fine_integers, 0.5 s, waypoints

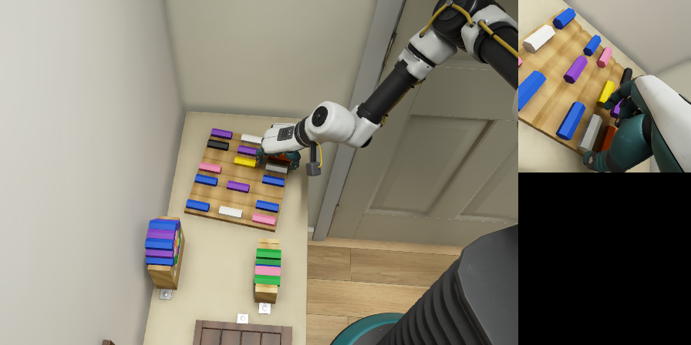R 266 -558 57, -5 -9 -99, 86 -51 0, 42, tips 15 8 125, 15 85 125, 6 44 74, -10 40 66, -21 39 60. Camera 533 33 1040, -19 -50 -85, -95 32 2
26564,-55845,5720,26821,15240,-1407,4172,1492,783,12464,1514,8548,12536,610,4362,7373,-995,4018,6567,-2149,3926,5964

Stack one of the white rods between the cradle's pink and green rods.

26333,-56375,4454,26846,15203,-1405,4174,1491,937,12465,1515,8305,12536,611,4373,7352,-994,4030,6553,-2129,3917,5898
